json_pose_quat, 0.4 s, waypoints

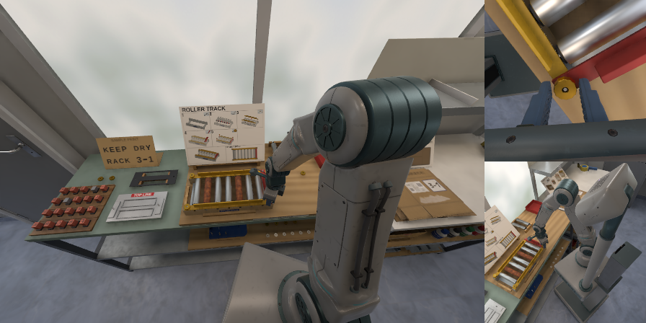R 369 168 94, -1 0 -100, 100 -7 0, 32. Base. Head 18 48. Camera -2 175 732, 64 21 -74, 31 -95 0
{"arm": {"position": [0.369, 0.168, 0.094], "rotation": [0.000, -0.732, -0.682, 0.003], "gripper": 0.032}, "base": [0.000, 0.000, 0.000], "head": [0.314, 0.837]}

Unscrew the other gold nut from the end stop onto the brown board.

{"arm": {"position": [0.369, 0.169, 0.093], "rotation": [0.001, -0.859, -0.512, 0.001], "gripper": 0.019}}
